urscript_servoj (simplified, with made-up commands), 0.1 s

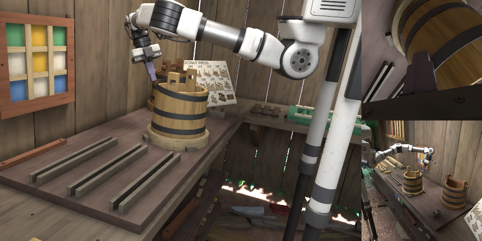R joints -21 102 96 76 58 104 -9, 727 -169 247, -41 5 -91, -67 -69 27, 0. Torso joints 688. Base. Camera 277 889 430, 28 -92 -29, -94 -32 10
servoj([-0.3624, 1.7819, 1.6771, 1.3321, 1.0199, 1.8086, -0.1620])
rq_move(255)
set_torso([0.688])
set_base([0.000, 0.000, 0.0000])

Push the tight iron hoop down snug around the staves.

servoj([-0.3763, 1.7822, 1.6772, 1.3781, 1.0159, 1.7990, -0.1846])
set_base([0.000, 0.000, -0.0001])
